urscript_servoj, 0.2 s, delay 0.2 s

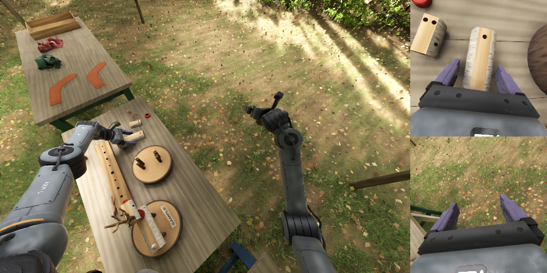R joints 39 6 -20 83 -27 -65 -133, 732 -100 1029, 75 16 -64, 10 -99 -13, 94. L joints 53 50 -92 18 -38 52 -149, 511 610 763, 42 -41 -81, -70 -71 0, 82. Torso joints 438. Base. Head 17 60. Camera 224 19 1555, 48 14 -87, 29 -96 0
servoj([0.6761, 0.1126, -0.3420, 1.4516, -0.4697, -1.1362, -2.3173]) # right
rq_move(0) # right
servoj([0.9325, 0.8735, -1.5977, 0.3157, -0.6677, 0.9122, -2.5962]) # left
rq_move(32) # left
set_torso([0.438])
set_base([0.000, 0.000, 0.0000])
set_head([0.2896, 1.0454])

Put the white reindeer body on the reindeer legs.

servoj([0.9319, 0.8751, -1.5903, 0.3199, -0.6740, 0.9058, -2.6020]) # left
rq_move(140) # left
set_base([0.000, 0.000, -0.0002])
